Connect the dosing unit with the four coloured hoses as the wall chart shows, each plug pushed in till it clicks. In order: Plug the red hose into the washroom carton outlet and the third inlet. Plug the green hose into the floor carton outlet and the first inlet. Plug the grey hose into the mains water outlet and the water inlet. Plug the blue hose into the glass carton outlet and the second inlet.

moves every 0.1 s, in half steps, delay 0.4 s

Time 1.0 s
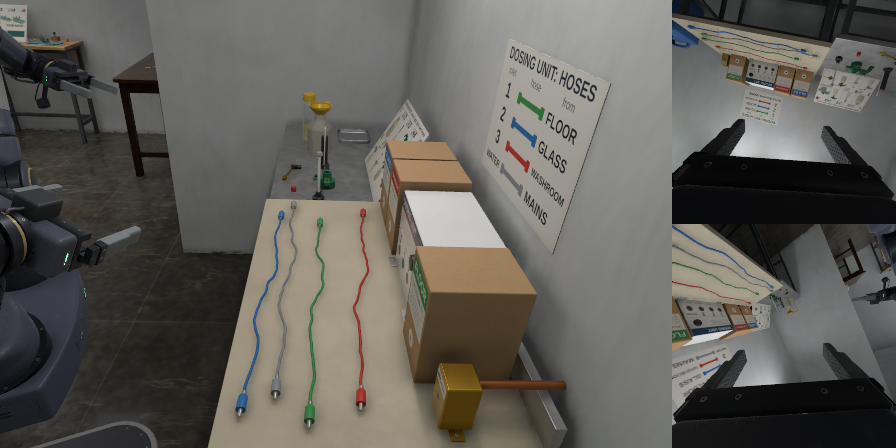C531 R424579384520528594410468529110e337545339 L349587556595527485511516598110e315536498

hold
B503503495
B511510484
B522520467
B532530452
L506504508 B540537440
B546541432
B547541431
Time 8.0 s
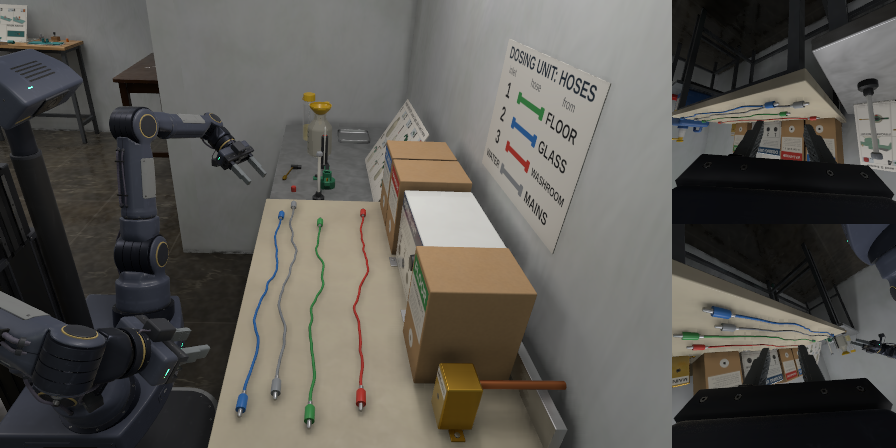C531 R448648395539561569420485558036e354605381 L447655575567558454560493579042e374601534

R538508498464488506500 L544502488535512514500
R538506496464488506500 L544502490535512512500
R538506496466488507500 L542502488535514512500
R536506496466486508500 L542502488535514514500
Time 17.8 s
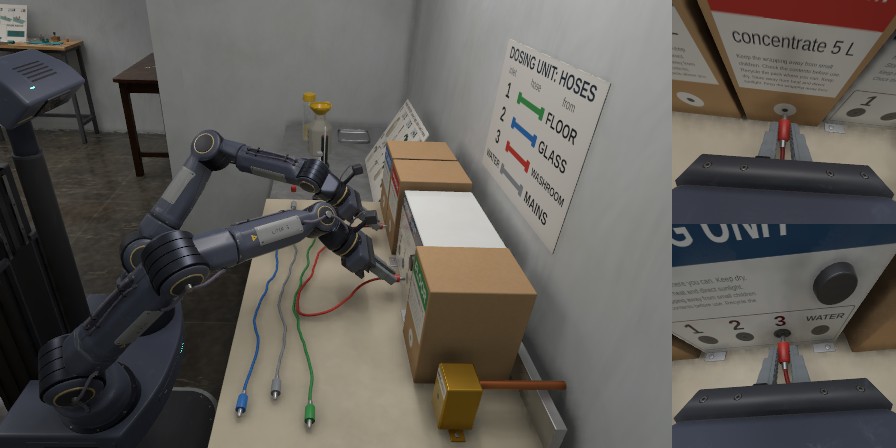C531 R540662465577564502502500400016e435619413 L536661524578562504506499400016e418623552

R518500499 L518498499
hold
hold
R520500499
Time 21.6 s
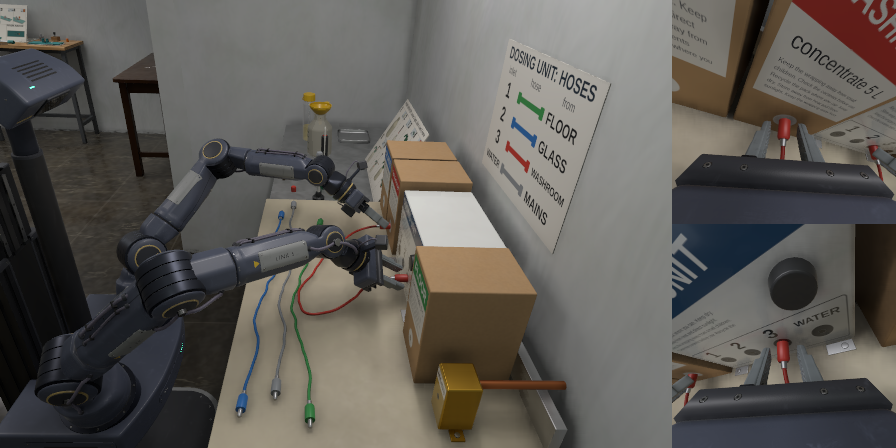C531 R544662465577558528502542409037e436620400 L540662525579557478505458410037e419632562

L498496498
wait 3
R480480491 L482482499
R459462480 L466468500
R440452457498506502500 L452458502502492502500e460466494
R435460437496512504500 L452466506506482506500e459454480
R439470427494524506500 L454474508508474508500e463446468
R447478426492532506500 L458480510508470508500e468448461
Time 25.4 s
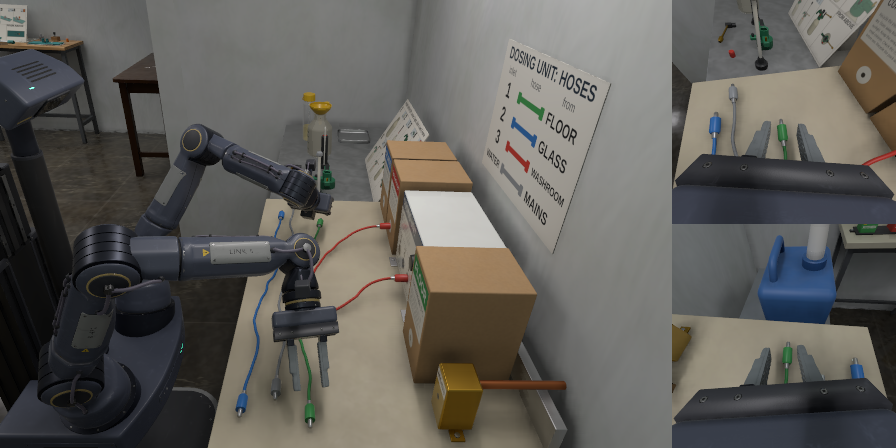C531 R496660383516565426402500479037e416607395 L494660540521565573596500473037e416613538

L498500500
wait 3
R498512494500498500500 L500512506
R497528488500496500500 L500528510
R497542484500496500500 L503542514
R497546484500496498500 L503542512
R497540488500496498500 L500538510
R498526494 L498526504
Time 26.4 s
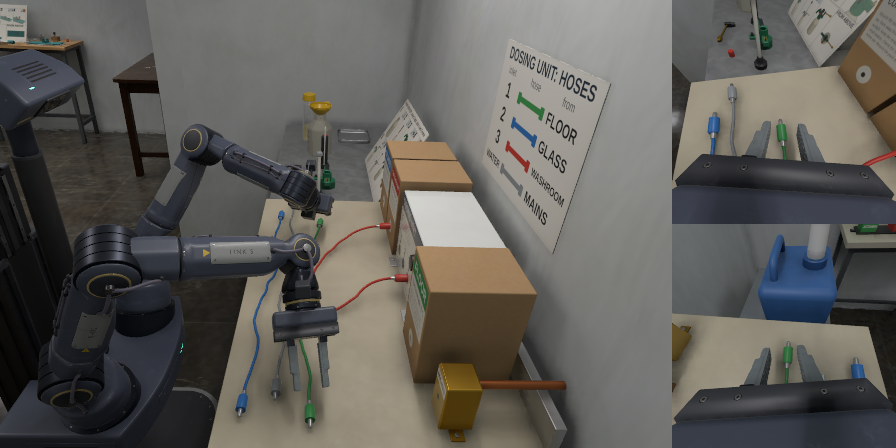C531 R496662382516565426402499478037e416607395 L494662541521565573596500473037e416614538

R498512498 L498512500500502500500
hold
hold
R498498500500500500463 L498498500500500500463
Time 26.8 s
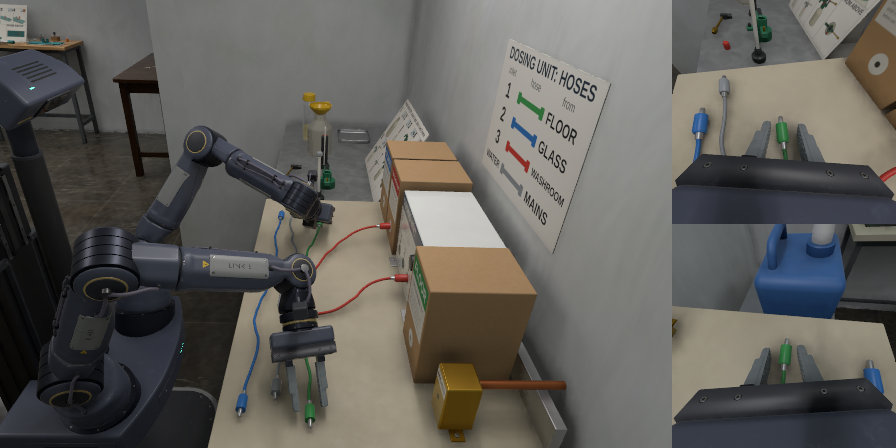C531 R496671380519565426403500475037e416607394 L495671543521565573596500473037e417615539

hold
hold
hold
hold
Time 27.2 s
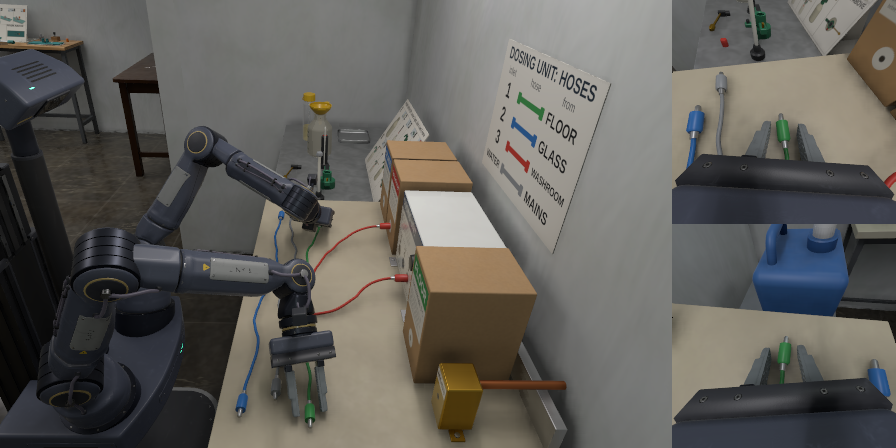C531 R496672380519565427403500475037e417607394 L495672543521565573596500472037e417615540

hold
hold
hold
R496480502502494498500 L494478496500504500500
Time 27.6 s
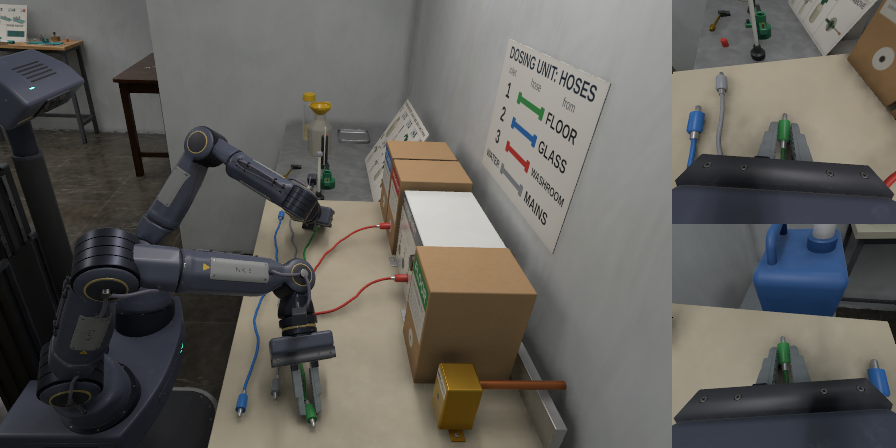C531 R496672380519565426403500475016e417607394 L495672543521565573596500472016e417615540

R492460506506488498500 L491456488500508500500
R493448514508478494500 L495442476500518500500e474484503
R499450522510470492500 L505444468500528500500e472486503
R507456530512466491500 L512454459500534500500e474488501
R513462533514464491500 L518462451502536500500e480490499
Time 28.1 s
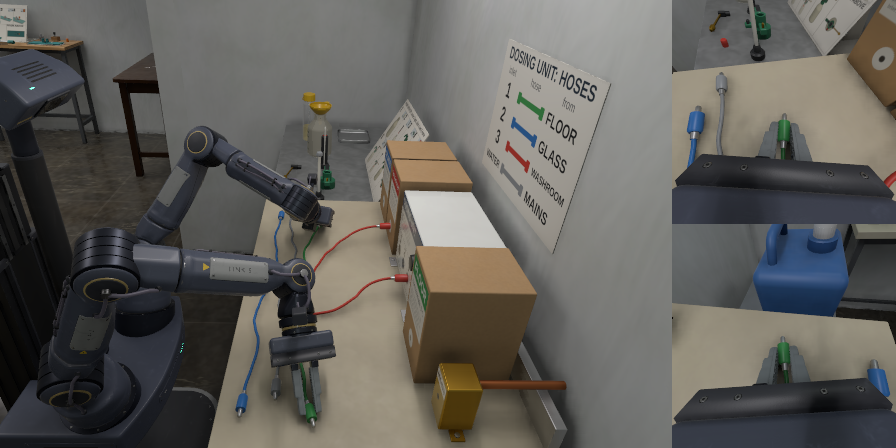C531 R496669380521566428404501473016e413606392 L495669543522565573596500471016e415613539

R520470537514464491500 L524472451502536500500
R522476539514464489500 L528476451500536498500
R524482541512464489500 L528482451498536498500
R526486541512464489500 L528486451500538500500
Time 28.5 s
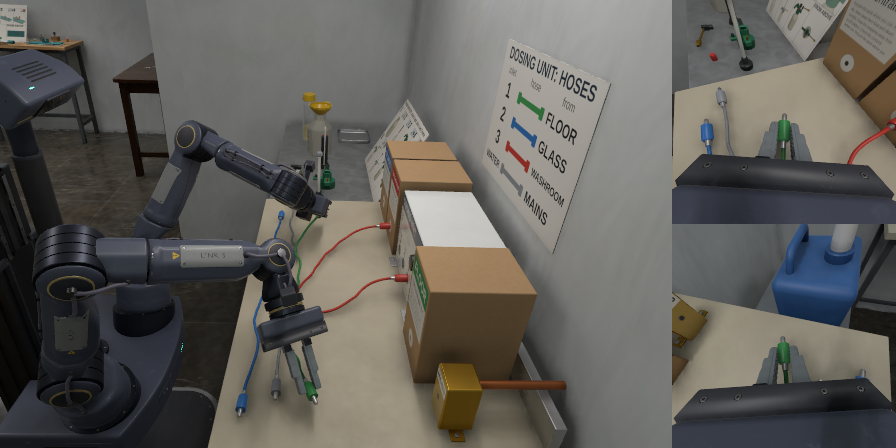C531 R496660385539569439412508454016e403603388 L496659535536565567588500452016e410611540

R528490541514464491500 L530492453500536500500
R528492539514464491500 L530494455500536500500
R528494539514462489500 L532496453500536500500
R528498539512464489500 L532498455500536500500
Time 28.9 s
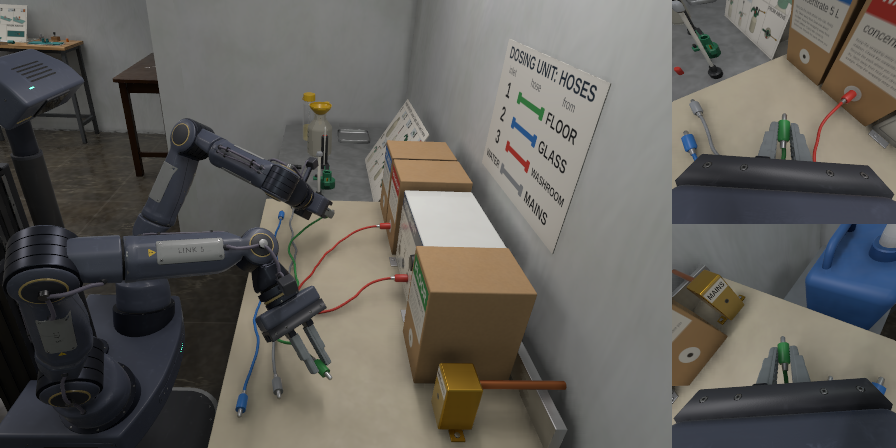C531 R501656393557570457427519434016e397602385 L502655525552565555573500432016e409610539

R530500541512464489500 L534500452498536500500
R532502541514464491500 L534502454498536500500e517514511
R532504537514464491500 L536506454500536498500
R532508537514464489500 L540510454500536498500
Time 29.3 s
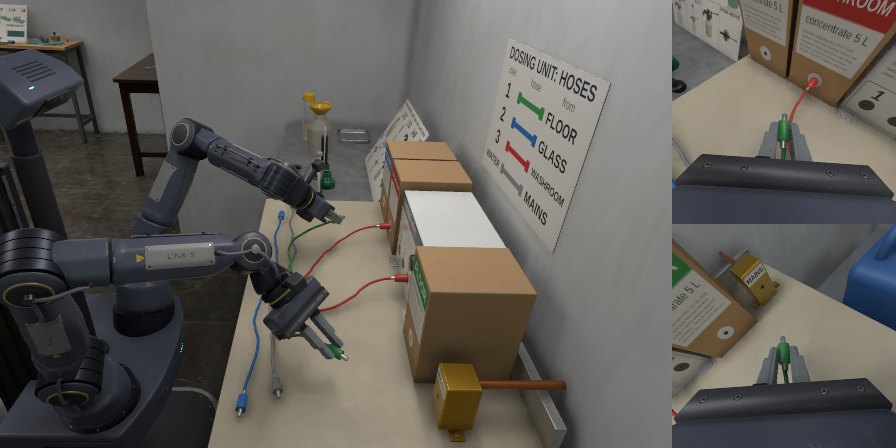C531 R507654401570569480448530420016e395602382 L508654516564565541553501415016e409611540

R534512537512464489500 L544514454500536500500
R538514534512464489500 L544516458500534500500
R543520532512466491500 L552524460500530500500
R545524526510470492500 L556530463500524498500
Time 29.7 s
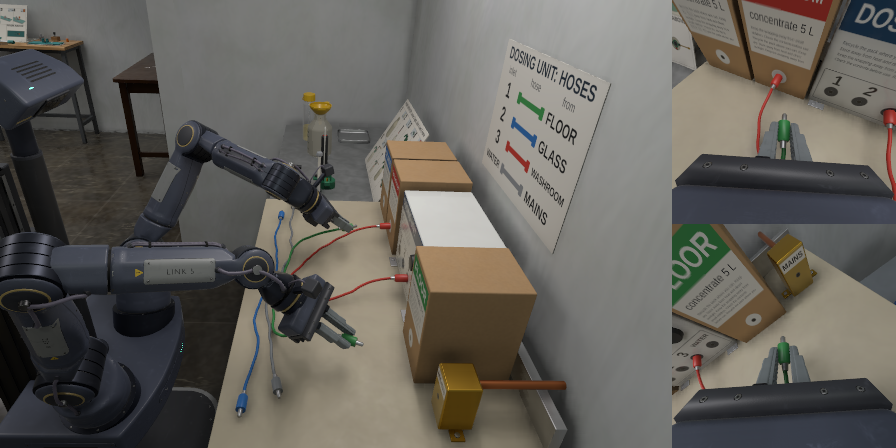C531 R514655409576565505472540413016e397603381 L516655506572565523530500405016e413614542

R545528518506480494500 L551534476500514500500
R538528510 L538528488
R522518507 L520514497
L506504500500500498500
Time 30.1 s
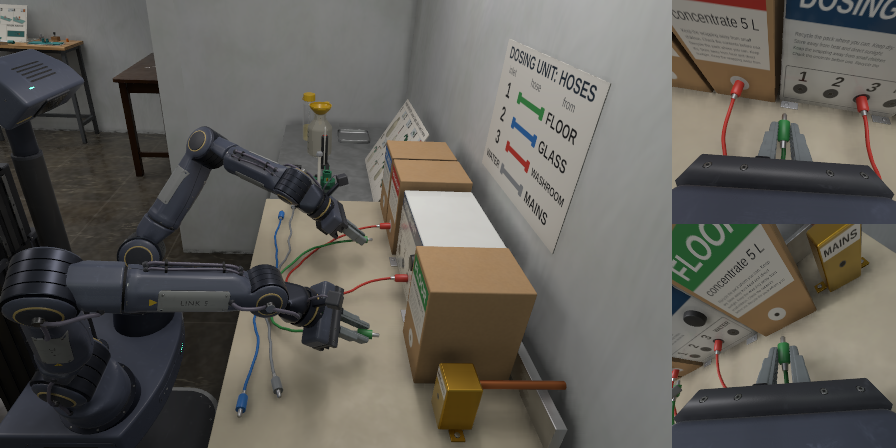C531 R523659416576559528495548413016e407609375 L527660497575566506508500400016e422620542

R498498500
hold
hold
hold
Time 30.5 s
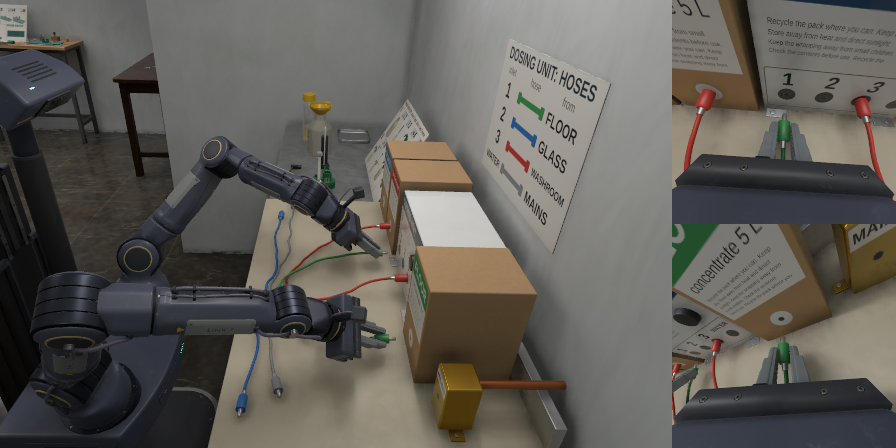C531 R530664418575557534502550413016e413612374 L534665495576565503503500400016e427623541

L496498502
hold
hold
hold
R506490498502502498500 L506488500498500502500
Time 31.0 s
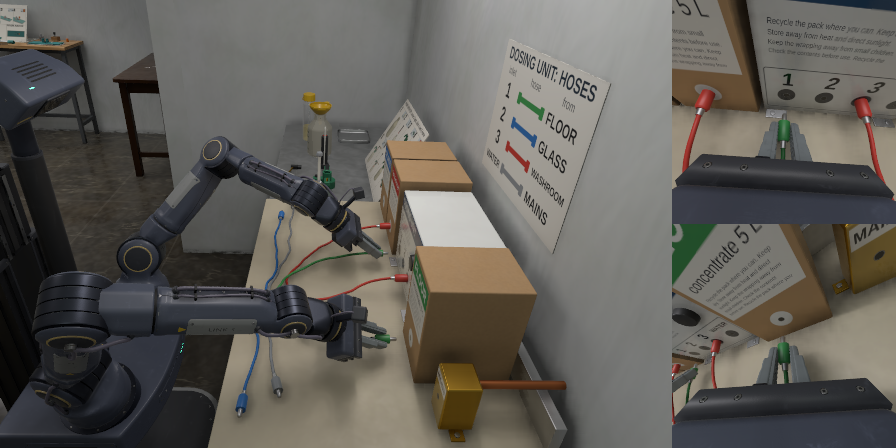C531 R530664418575557534502550413016e413612374 L534665495576565503503501400016e427623541

R514482493502504496500 L514480499
R520484493500504498500 L520480499e522516495
R522490497 L522488501
R520494499 L520494501
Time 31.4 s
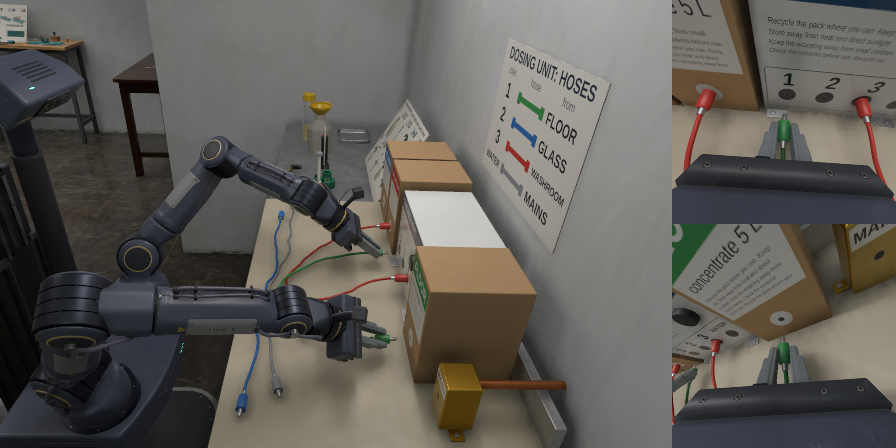C531 R530664418575556534502550413016e413612374 L534664495576565503503500400016e427623541

R518498499 L518496501
R516498499 L516498499
R516498501 L518500501
R518498501e522516497 L518498501
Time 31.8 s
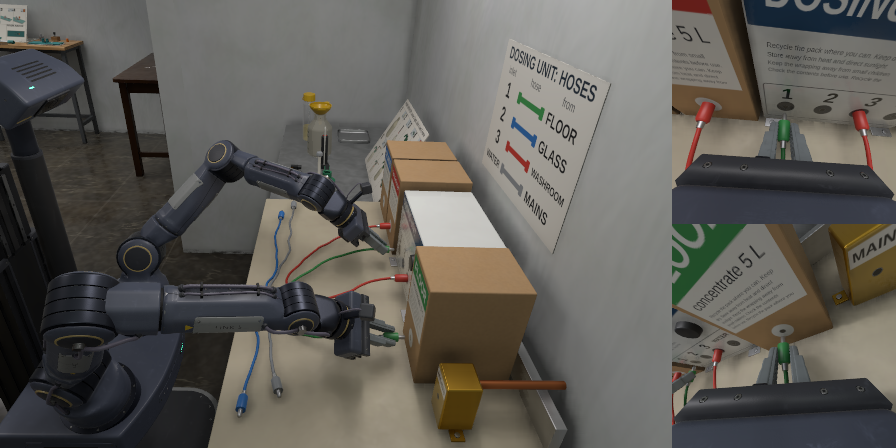C531 R535662417576556533500550413016e416613375 L539662495575566502503500400016e431625540

R520498501 L518498501
R520498501 L516498501
hold
hold
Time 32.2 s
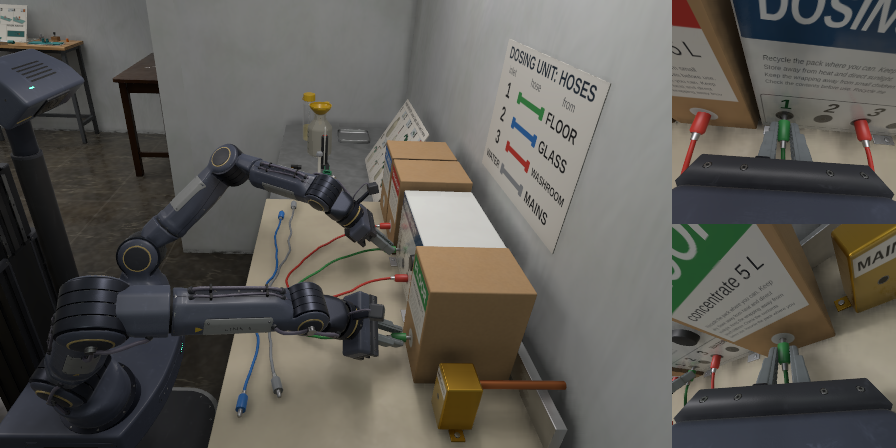C531 R538662417576556533500550413016e419615375 L542662495575566502503500400016e433627538

hold
R516498501486502495500
R518498501470502495500
R520498501460502496500 L514498501
R520498501460500494500 L520498503498502496500
